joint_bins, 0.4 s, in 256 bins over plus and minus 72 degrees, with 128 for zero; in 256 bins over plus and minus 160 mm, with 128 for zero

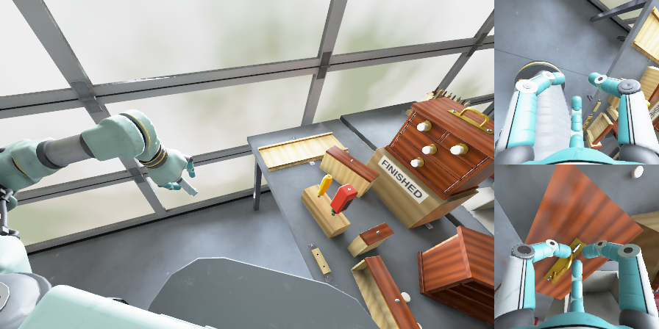R joints 69 81 -77 88 117 -99 46, 403 -572 1001, 0 0 -100, 99 -16 0, 20, tips 0 -18 132, 15 9 132, -15 9 132. L joints 60 66 -60 136 105 -104 -88, 405 268 1050, 28 -14 -95, 95 -8 29, 43, tips 0 30 147, 26 -15 147, -26 -15 147. Torso joints 476. Base. Head 13 47. Camera 102 17 1511, 66 16 -73, 23 -97 0

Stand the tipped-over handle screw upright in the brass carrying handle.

127 128 128 128 128 129 126 36 128 128 128 128 128 128 128 128 128 128 128 128 128 128 128 128 77 128 128 128 128 128 128 128 128 128 128 128 128 128 128 128
